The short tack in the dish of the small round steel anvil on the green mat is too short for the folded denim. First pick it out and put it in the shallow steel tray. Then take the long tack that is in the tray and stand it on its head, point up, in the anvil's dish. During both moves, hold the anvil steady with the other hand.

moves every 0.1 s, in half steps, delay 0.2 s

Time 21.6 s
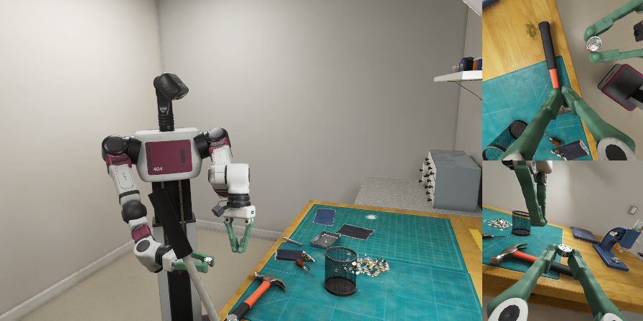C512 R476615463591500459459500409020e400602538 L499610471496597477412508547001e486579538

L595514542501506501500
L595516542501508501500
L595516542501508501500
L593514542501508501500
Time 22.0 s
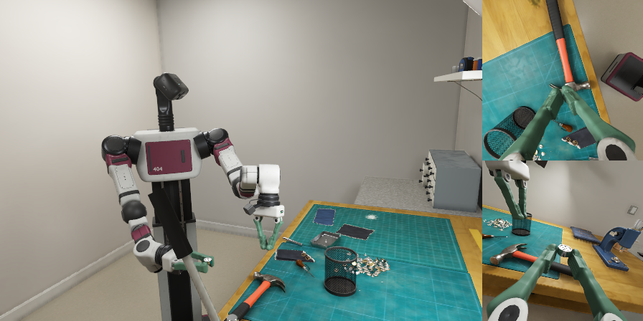C512 R476615463591500459459500409020e400602538 L520614481493597478415506552001e502584545

L591516547501508501500
L586516555500506500500
L579516568500506500500
L569516578501508501500
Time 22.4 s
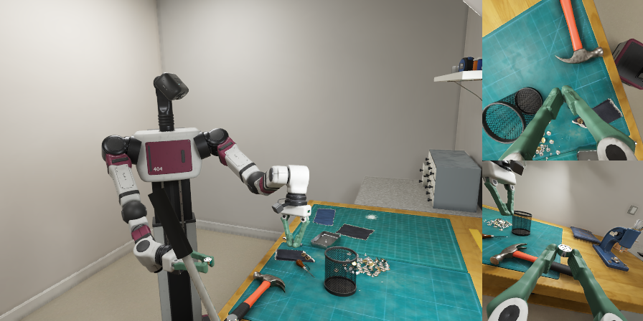C512 R476615463591500459459500409020e400602538 L541618491491597479418504557001e516582553

L561516584501508501500
L557516588501508501500
L555516590501508501500
L555516590501508501500
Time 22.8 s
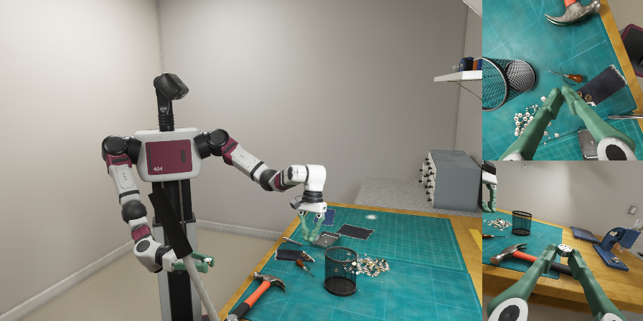C512 R476615463591500459459500409020e400602538 L554621507489597480421504561001e528584568

L557516588501508501500
L555516587503508503500
L555516587503508503500
L557516588501508501500
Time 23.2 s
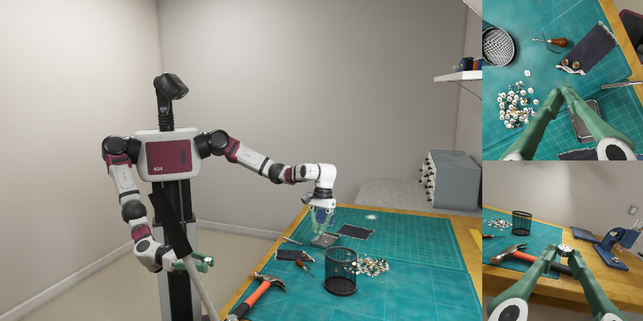C512 R476615463591500459459500409020e400602538 L568625529487598482426502567001e538582586

L555518587500506500500
L549522578500506500500
L541528567501506501500
L526534542
